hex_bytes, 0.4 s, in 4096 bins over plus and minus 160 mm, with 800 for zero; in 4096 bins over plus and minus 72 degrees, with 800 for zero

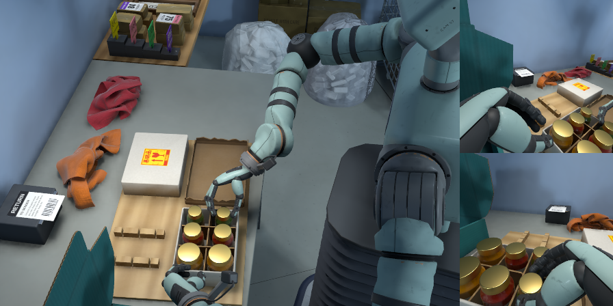R -20 947 732, -11 71 -70, -99 1 17, 31, tips 12 17 105, 18 61 105, 3 62 105. L -75 858 518, 27 64 72, 94 -1 -35, 14, tips 13 -26 105, 18 -53 105, 4 -53 106. Base. Camera 1037, 0 72 70, 100 1 0

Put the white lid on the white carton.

8368067C98008008009708008008007FF80F800800800800800800800800800800D1B800800800800800800800800800800800800
